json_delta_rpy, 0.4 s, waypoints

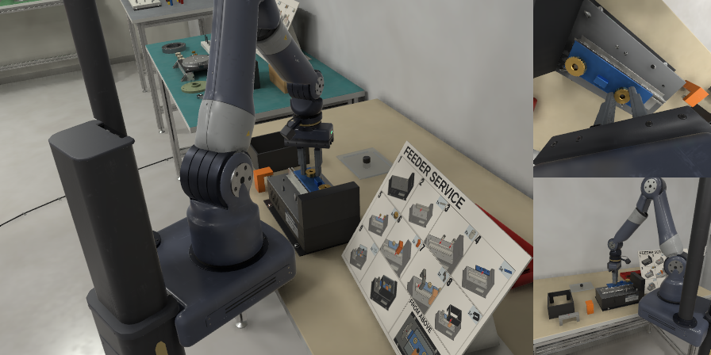R 392 90 974, 0 0 -100, -48 87 0, 26. Base. Camera -449 -792 1629, 55 69 -48, 75 -66 -10

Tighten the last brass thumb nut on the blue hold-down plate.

{"arm": {"position": {"x": 0.2, "y": 0.5, "z": 0.4}, "grip": 0.38}, "base": {"forward": 0.0, "left": 0.1, "turn_left": 0.0}}
